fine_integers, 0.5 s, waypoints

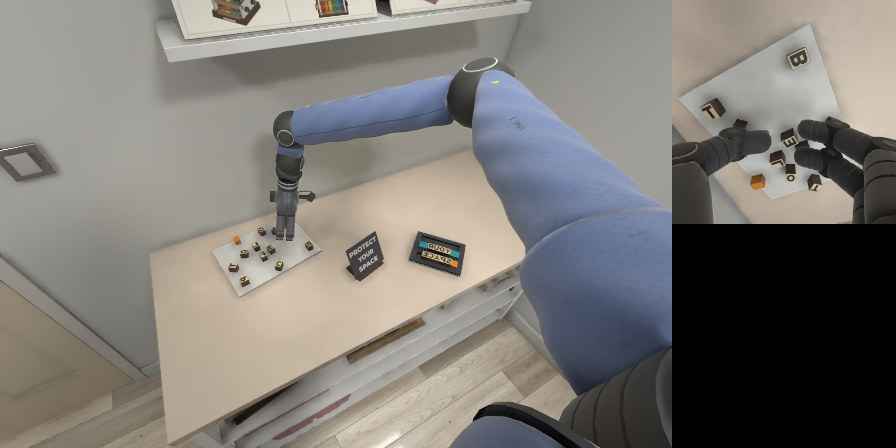R 848 -94 90, 0 18 -98, -98 20 4, 24, tips 0 -24 159, 15 23 161, -15 22 160. Camera 136 -32 807, 67 -23 -70, -32 -95 0
84765,-9383,9044,-19014,23437,2131,2419,0,-2445,15890,1517,2285,16063,-1517,2164,15953

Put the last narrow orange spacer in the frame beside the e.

91830,6126,6081,-21772,20877,2343,2331,0,-2472,15843,1517,2242,16064,-1517,2142,15967
